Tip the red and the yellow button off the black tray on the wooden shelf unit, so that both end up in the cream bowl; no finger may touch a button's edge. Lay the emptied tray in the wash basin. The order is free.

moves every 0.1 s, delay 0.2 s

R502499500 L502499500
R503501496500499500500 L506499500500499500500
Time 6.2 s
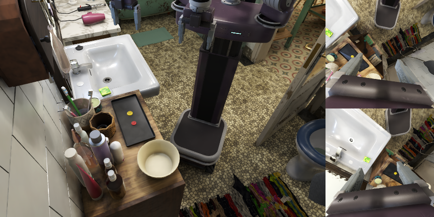C549 R459613467499600500593501463094e501506491 L528610426500600500593500463094e576510451

R505504490500497500500 L514499499500498500500
R508508479500494500500 L526500497500495500500
R512513469500491500489 L537499496500493500500
R515519461500489500500 L547499498500491500500
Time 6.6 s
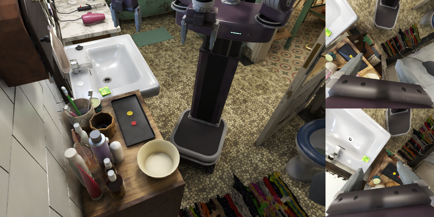C549 R460616462500600501595501468094e500507488 L533610425500600500594500467094e580508451

R516524455499487500483 L555499501500489500500
R517527452499487500500 L555499504500489500500
R517528453499487500482 L550500507500490499500
R516530454499487500500 L539499508500492498500
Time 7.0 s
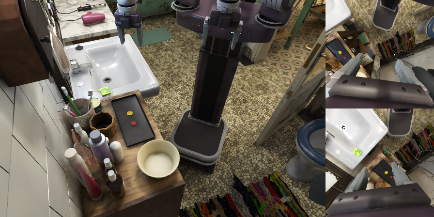C549 R466626443500600501599501485066e496514474 L555610425499600500598501482094e594503455

R515532455498487500485 L527499507500495499500
R514534456498487500500 L515500505500497499500
R514536457498486500495
R514538459499486500500
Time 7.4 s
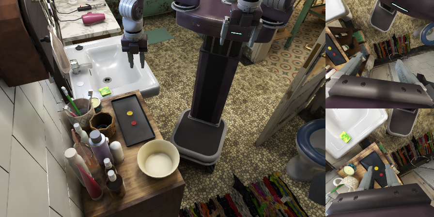C549 R473640422499600501600500505033e494526456 L567610427499600500600501490094e602501460

R513540461499486500500 L501499501
R512543465498486500500
R511545471498485500500
R508542479498488500500
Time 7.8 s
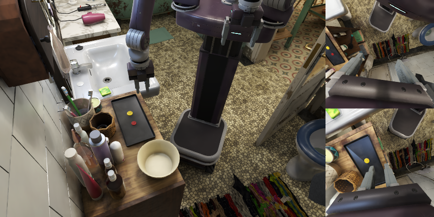C549 R478658405500600501597500526028e495544441 L567610427500600500600500490094e602501460

R505537486498492500500
R503529492499495500500
R501521497499498500500
R500511500
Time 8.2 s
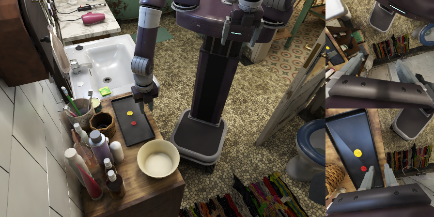C549 R480675398500600501592500539028e496560434 L568610427500600500600500490094e602501460

R500503501
hold
hold
hold
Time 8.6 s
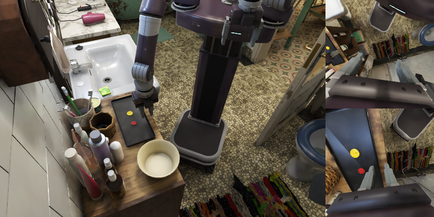C549 R480678398500600500592500539028e495562434 L568610428500600500600500490094e602501460

hold
R501499501 L501499501
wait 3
R500500501
R500502500
R500504499
R500505499
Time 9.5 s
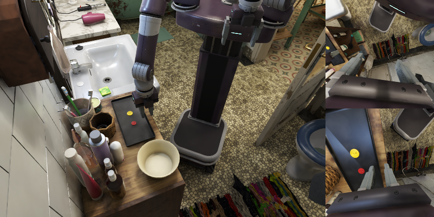C549 R480678398500600500592500539028e495563433 L568610427500600500600500490094e602501460

R500504500
R500504501
R500504501 L501499502
R500504500
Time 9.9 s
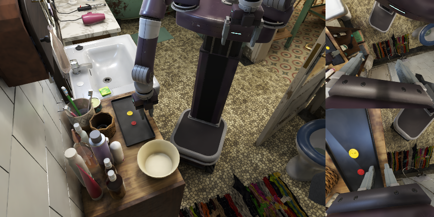C549 R480681397500600500592500539028e495565433 L568610427500600500600500490094e602501460

R500503500
R501503501
R501503501
R501503501
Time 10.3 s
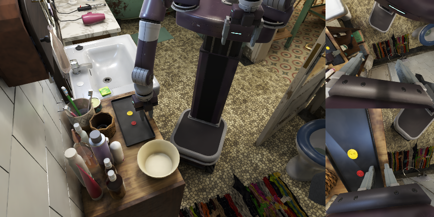C549 R480683397500600500592500539028e495567433 L568610428500600500600500490094e602501460

R500503501
R500503501
R501499501
hold
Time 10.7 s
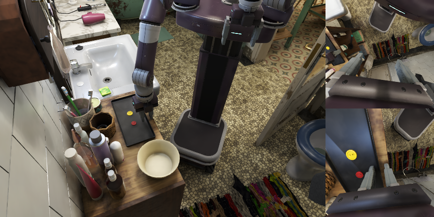C549 R480684397500600500592500539028e495568433 L568610428500600500600500490094e602501460

hold
hold
hold
hold
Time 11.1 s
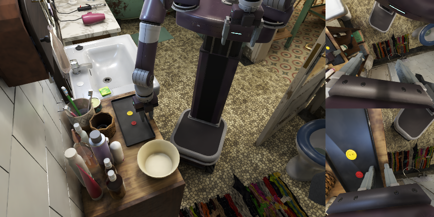C549 R480684397500600500592500539028e495568433 L568610428500600500600500490094e602501460

R500499501500500500472
hold
hold
hold
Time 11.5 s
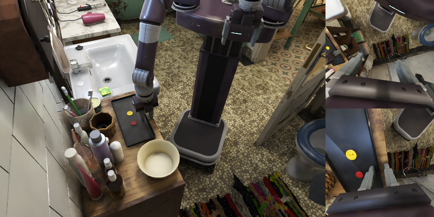C549 R480684397500600500592500539011e495568433 L568610428500600500600500490094e602501460

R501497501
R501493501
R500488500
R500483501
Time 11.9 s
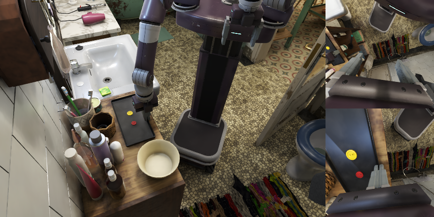C549 R480683397500600500592500539002e495567433 L568610428500600500600500490094e602501460

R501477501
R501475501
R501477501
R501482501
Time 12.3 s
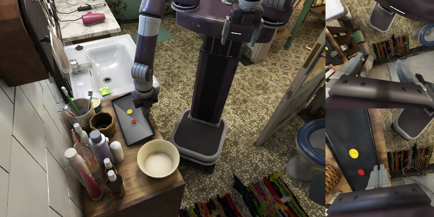C549 R480675397500600500592500539005e496559434 L568610428500600500600500490094e602501460

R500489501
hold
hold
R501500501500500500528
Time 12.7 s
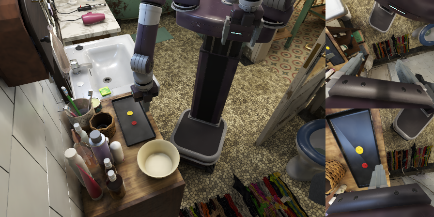C549 R480669397500600500592500539000e496555435 L568610428500600500600500490094e602501460

R501502500
R502507499
R502514499
R502518498
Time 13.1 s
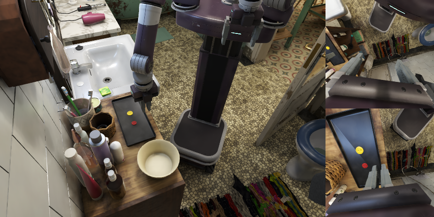C549 R480670397500600500592500539028e496557435 L568610428500600500600500490094e602501460

R502516499
R501510500
R501504501
hold
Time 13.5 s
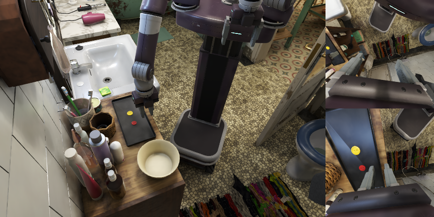C549 R481677396500600500592500539028e496563433 L568610428500600500600500490094e602501460

R500499501
hold
hold
R501502500
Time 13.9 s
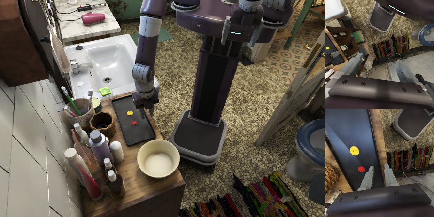C549 R481678396500600500592500539028e496563433 L568610428500600500600500490094e602501460

R501504501
R501504501
R501504501
R501505501
R500505501
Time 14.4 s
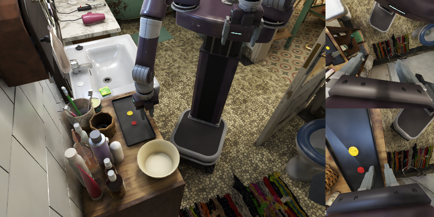C549 R481680396500600500592500539028e496565433 L568610428500600500600500490094e602501460

R500505501
R500504501
R501504501
R501503500
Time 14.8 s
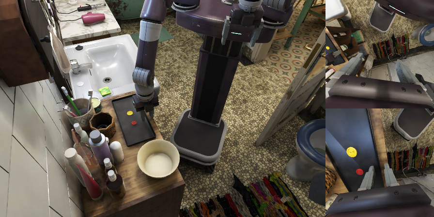C549 R481683396500600500592500539028e495567432 L568610428500600500600500490094e602501460

R501503500
R500503501
R500499501
hold
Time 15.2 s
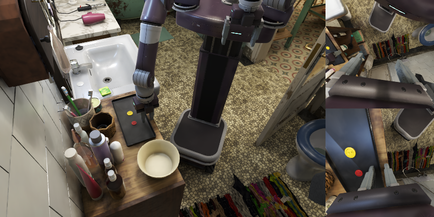C549 R481684396500600500592500539028e496569432 L568610428500600500600500490094e602501460

hold
R501499501
hold
hold
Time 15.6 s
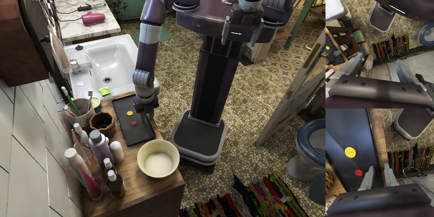C549 R481684396500600500592500539028e496568432 L568610428500600500600500490094e602501460

R501499501500500500472
R500499501
hold
hold
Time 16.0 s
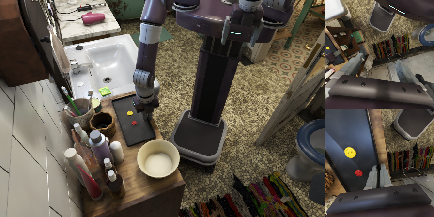C549 R481684396500600500592500539002e496568432 L568610428500600500600500490094e602501460

R501498501
R501495501
R500490501
R500484501
R501479501
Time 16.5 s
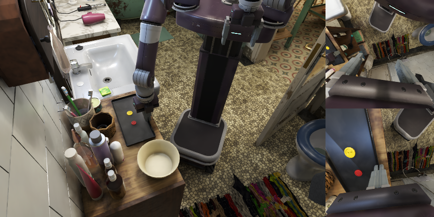C549 R481683396500600500592500539002e496567433 L568610428500600500600500490094e602501460

R501476501
R500476501
R500480501
R501485501
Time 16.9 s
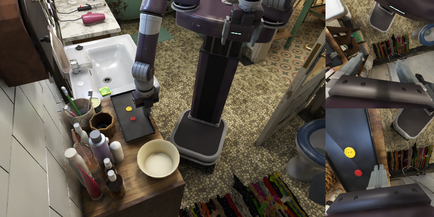C549 R481674396500600500592500539002e496558434 L568610428500600500600500490094e602501460

R501492500
hold
R500499501
hold
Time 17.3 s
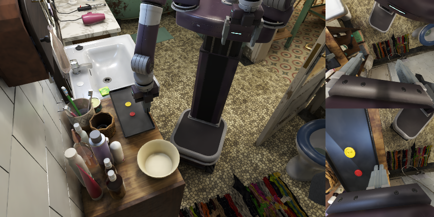C549 R481669396500600500592500539002e497556435 L568610428500600500600500490094e602501460

R501498501
R502496499498500501500
R504493496495499502500
R509489492493498503500
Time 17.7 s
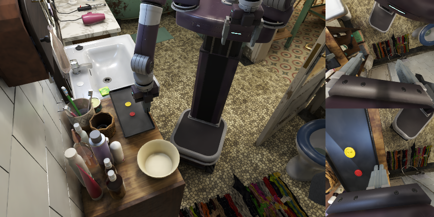C549 R481669396500600499592501539002e497555435 L568610428500600500600500490094e602501460

R514485487490496504500
R519482481488495505500
R522480477487494504500
R525479473486494504500
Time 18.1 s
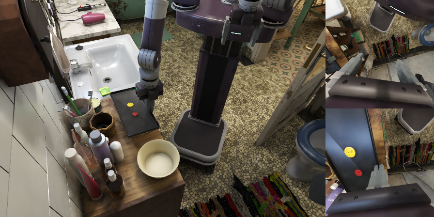C549 R487663390494599484589512543002e502549437 L568610428500600500600500490094e602501460

R526479471486494504500
R526479471486494503500
R525479471485494502500
R524479471484494502500e515500509 Le500499500
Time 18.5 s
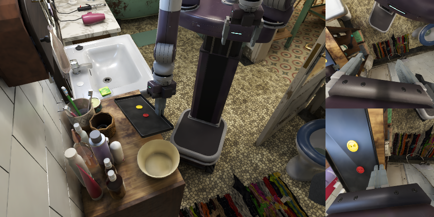C549 R497654377492593464584526548002e510544438 L568610428500600500600500490094e602501460

R523479472484495502500e514503510 Le500499500
R523478473484495502500
R522479472483496502500
R520480472482497502500
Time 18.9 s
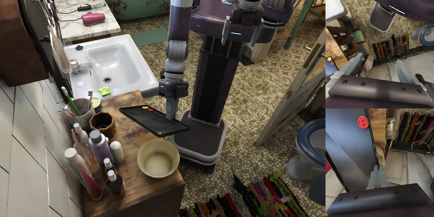C549 R508645364494581442579540547002e517544440 L568610428500600500600500490094e602501460

R518482474482496501500
R516484475482497501500
R514486476482497501500
R513489478482498500500
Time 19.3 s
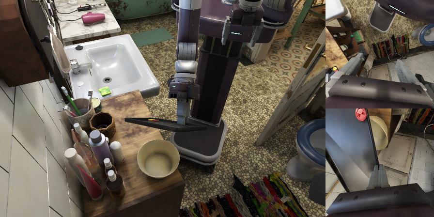C549 R516638351496563422576553539002e521546439 L568610428500600500600500490094e602501460

R511491480482498500500
R508494483482498501500
R507497485482499501500
R506501489482499500500
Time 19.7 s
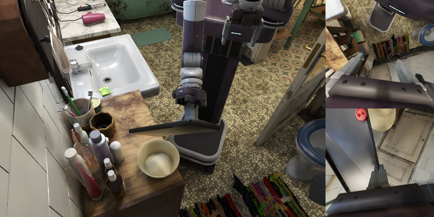C549 R521634342499540408574562526002e523555436 L568610428500600500600500490094e602501460

R504504493482499500500
R501506499482500500500
R500507504482501500500
R499507508483500500500
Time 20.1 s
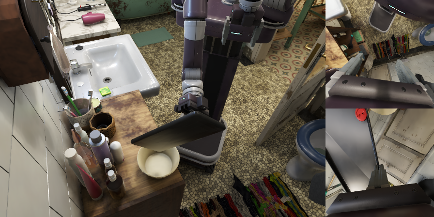C549 R524636338500515401574566510002e524569433 L568610428500600500600500490094e602501460

R499506510484500500500
R499505511485500500500
R499504511487501501500
R499503511487501501500
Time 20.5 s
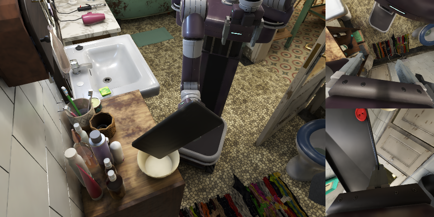C549 R524638342500491400574567494002e524583433 L568610428500600500600500490094e602501460

R499502511487500500500
R500501510489500500500
R500501508492500500500
R500500505
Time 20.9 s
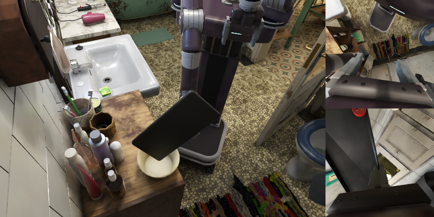C549 R524640346500473404574565482002e524595434 L568610428500600500600500490094e602501460

R500499503498500500500
hold
R500499501
hold
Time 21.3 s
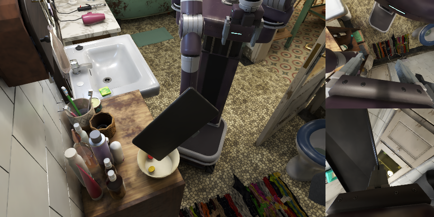C549 R524640347500469405574563479002e524597435 L568610428500600500600500490094e602501460

hold
R499493503504500501500
R498487505508500500500
R495483510513501500500
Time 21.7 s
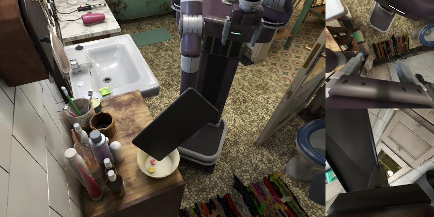C549 R523639347500471404574564480002e524595435 L568610427500600500600500490094e602501460

R492482515517502500500
R487484520520502499500
R483487524522503498500
R480492527523504498500
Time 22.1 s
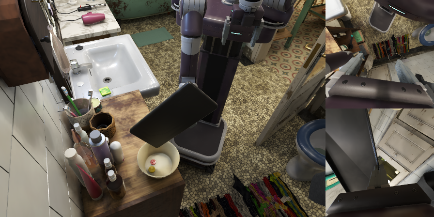C549 R520633353497496400575566495002e522571437 L568610428500600500600500490094e602501460

R478497530523505498500
R477501532522505497500
R476503534523506497500
R475505536523506498500
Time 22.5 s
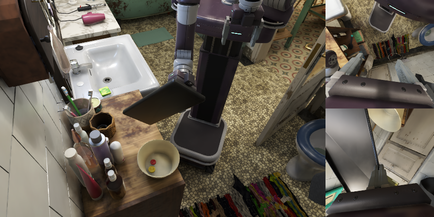C549 R510631366491530405578562512002e518549445 L568610428500600500600500490094e602501460

R475507538523506498500
R474510540523507498500
R474510543523507498500
R474512545523506498500
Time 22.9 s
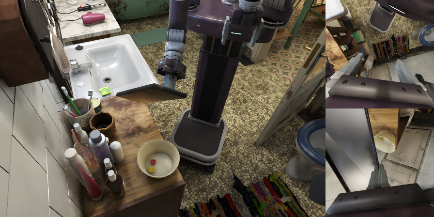C549 R499635382485560422582552524002e514536453 L568610428500600500600500490094e602501460

R474513547523506498500
R473514551524505497500
R473516554524504497500
R473518557523503497500
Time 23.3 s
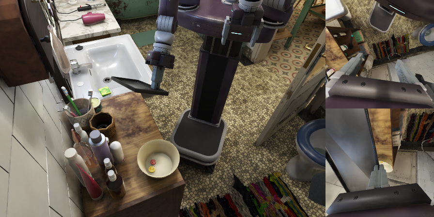C549 R488641402482584448586539533002e508529459 L568610428500600500600500490094e602501460

R473519559521503496500e479504512 Le500499500
R474519560519502495500e479509517 Le499499500
R473518561517501495500e475510515
R472518562514501495500e469510514
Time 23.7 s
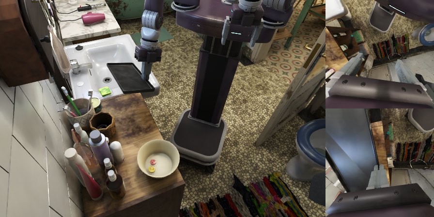C549 R477649426487596477589522539002e499530463 L568610428500600500600500490094e602501460

R473518561512501495500e468511515
R474518559509500496500e467512518
R475518558507500496500e467514522
R476517557505500497500e469514526
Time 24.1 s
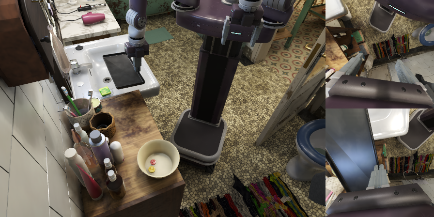C549 R465658451495600494591507542002e486534470 L568610428500600500600500490094e602501460

R476518557504500498500e471516531 Le501500501
R476518557
R476519556502500500500
R476520555
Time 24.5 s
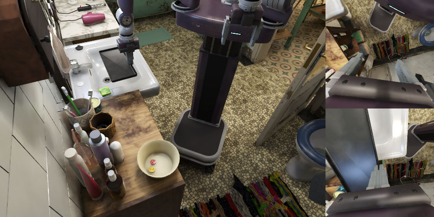C549 R454666476499600498591501542002e472541484 L568610428500600500600500490094e602501460

R476521554
R476523553
R477526551
R478532548
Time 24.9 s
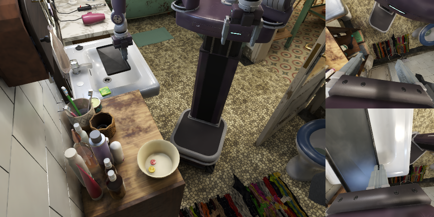C549 R443676499500600499591500542002e462551500 L567610428500600500600500490094e602501460

R478537544
R481544537501501501500
R485550530
R489553522
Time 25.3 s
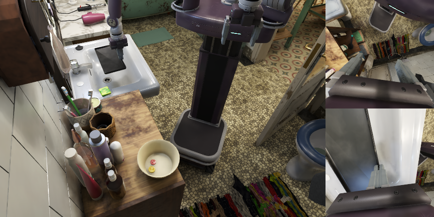C549 R433693518501600499591500541002e456570514 L568609428500600500600500490094e602501460

R492552514
R495546507
R497538503
R499528502
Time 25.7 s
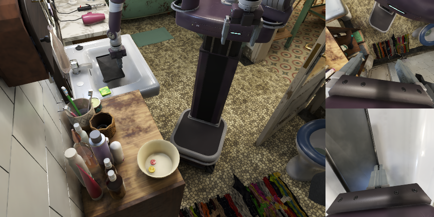C549 R429714524501600499591499541002e454588519 L567609428500600500600500490094e602501460

R500519501
R500510500
hold
hold
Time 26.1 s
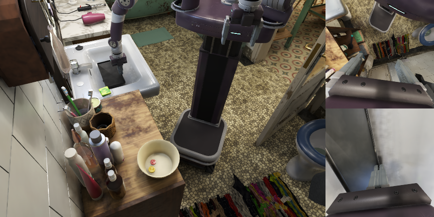C549 R429725525500600500591500541002e456604519 L568610428500600500600500490094e602501460

hold
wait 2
R501500500
R501502500
R501504500
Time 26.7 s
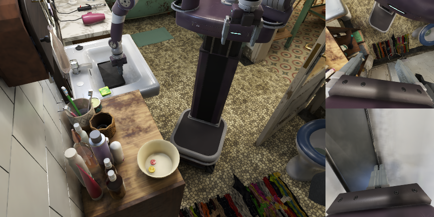C549 R429726525500600500591500541002e456604519 L568610428500600500600500490094e602501460

R501504500
R501504500
R500504500
R501504500
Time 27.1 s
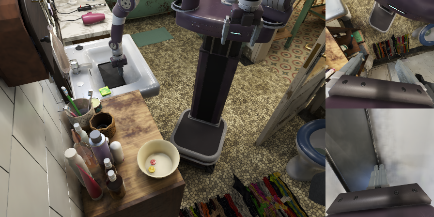C549 R429728525500600500591500541002e456607519 L568610428500600500600500490094e602501460

R501503500
R501504499
R501498500500500500500
R501498500
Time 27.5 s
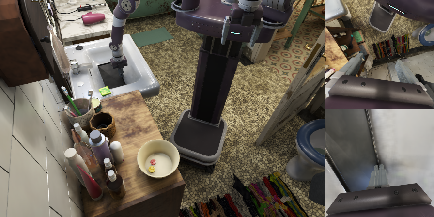C549 R428730525499600501591500541002e457609518 L568609428500600500600500490094e602501460

hold
R501499499
hold
hold
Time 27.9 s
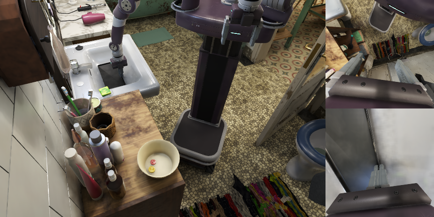C549 R428730525500600501591500541002e457608518 L567610428500600500600500490094e602501460

R501499500499500500524
hold
hold
hold
